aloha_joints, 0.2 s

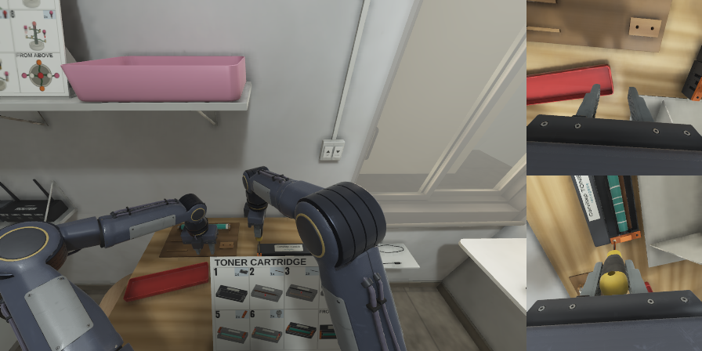R joints -48 49 -29 78 4 66 123, 493 15 211, 0 0 -100, -99 15 0, 32. L joints 38 47 58 103 -64 72 -134, 464 213 127, 0 0 -100, 1 -100 0, 42. Torso joints 535. Base. Camera 61 1 764, 81 0 -59, 0 -100 0
[0.671, 0.823, 1.016, 1.793, -1.109, 1.250, -2.336, 0.38, -0.836, 0.848, -0.511, 1.363, 0.065, 1.160, 2.142, 0.29, 0.535, 0.000, 0.000, 0.000]

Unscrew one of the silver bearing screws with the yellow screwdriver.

[0.670, 0.823, 1.016, 1.792, -1.109, 1.250, -2.336, 0.38, -0.796, 0.836, -0.440, 1.372, 0.007, 1.148, 1.895, 0.00, 0.535, 0.000, 0.000, 0.000]
